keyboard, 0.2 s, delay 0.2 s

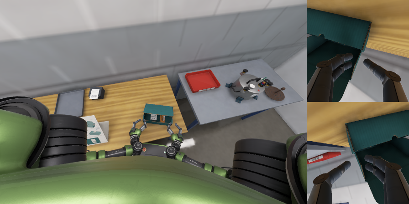R 163 840 223, -11 32 94, -97 -22 -4, 33, tips 0 -26 145, 12 24 147, -12 24 146. L -96 841 257, 35 32 88, -93 22 29, 26, tips 0 22 145, 12 -20 146, -12 -21 147. Base. Camera 953, 0 89 46, 100 0 0

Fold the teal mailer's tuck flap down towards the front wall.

R> d24 r2 w2 k7 e3 j4 z22 thumb 0 -5 0 index 0 4 0 middle 0 5 0 L> a20 r2 w4 k7 q4 l2
